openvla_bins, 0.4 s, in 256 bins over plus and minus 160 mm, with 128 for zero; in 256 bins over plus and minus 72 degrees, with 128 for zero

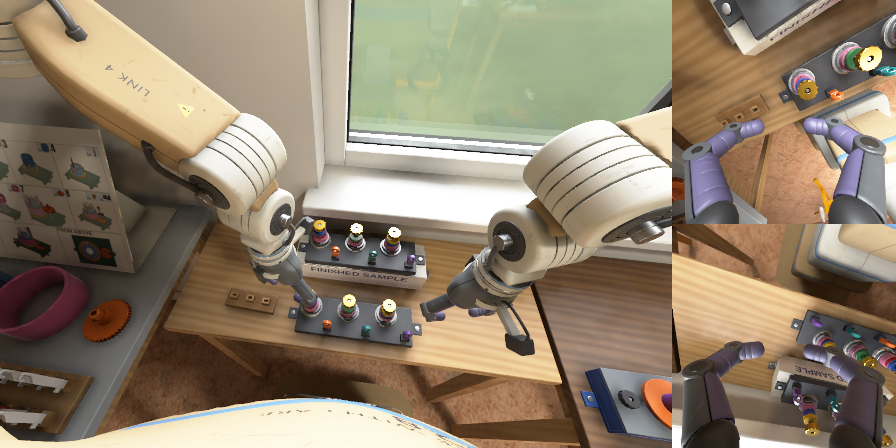R 199 154 452, 0 61 79, -99 9 -7, 40, tips 0 -29 130, 0 28 131. L -92 125 504, 0 61 80, 83 44 -33, 41, tips 0 29 130, 0 -29 131. Base. Camera 584, 0 -61 -79

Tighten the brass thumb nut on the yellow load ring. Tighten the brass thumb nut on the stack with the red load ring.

127 128 128 128 128 128 83 128 128 128 128 128 128 88 122 113 128 128 128 81 128 128 128 128 128 128 128 128 128
